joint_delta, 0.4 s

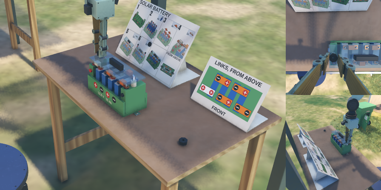R joints 38 37 124 1 19 150, 519 -382 983, 0 1 -100, -15 -99 -1, 31. Torso joints 231. Base. Camera -320 -1713 1787, 53 65 -55, 79 -61 3

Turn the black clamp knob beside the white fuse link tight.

R500499499499504560469 B500500500
